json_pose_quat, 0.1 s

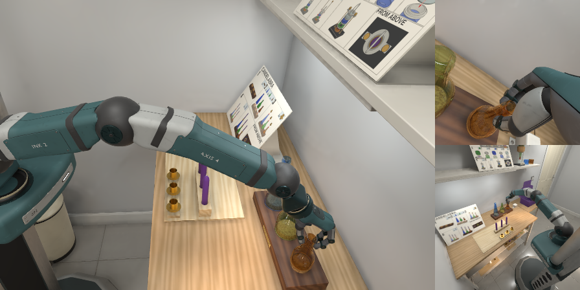R 829 81 142, 0 0 -100, 100 9 0, 20, tips 15 29 124, 21 64 125, 4 64 125. Base. Camera 634 -458 793, -10 80 -59, 98 17 7
{"arm": {"position": [0.829, 0.081, 0.142], "rotation": [0.000, -0.675, -0.738, 0.002], "gripper": 0.020, "thumb": [0.015, 0.029, 0.124], "index": [0.021, 0.064, 0.125], "middle": [0.004, 0.064, 0.125]}, "base": [0.000, 0.000, 0.000]}

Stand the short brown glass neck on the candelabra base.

{"arm": {"position": [0.829, 0.081, 0.131], "rotation": [-0.001, -0.676, -0.737, 0.002], "gripper": 0.006, "thumb": [0.016, 0.046, 0.119], "index": [0.021, 0.054, 0.122], "middle": [0.004, 0.059, 0.123]}}
